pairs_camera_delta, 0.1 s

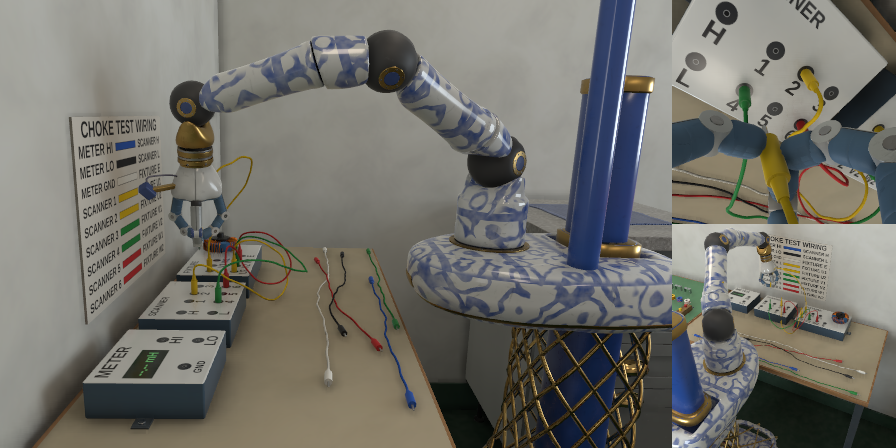R -253 30 943, -7 91 41, -19 -41 89, 6, tips 0 -20 131, 5 3 130, -6 3 131. Base. Camera 1210, 3 -98 -21

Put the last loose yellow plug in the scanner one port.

position x=-25 y=+40 z=+16 rotation rx=+1.8 ry=-0.6 rz=+0.8 grip=-6 thumb thumb_x=+0 thumb_y=+9 thumb_z=-6 index index_x=-5 index_y=-6 index_z=-4 middle middle_x=+7 middle_y=-5 middle_z=-5 | base forward=+0 left=+0 turn_left=+0.0
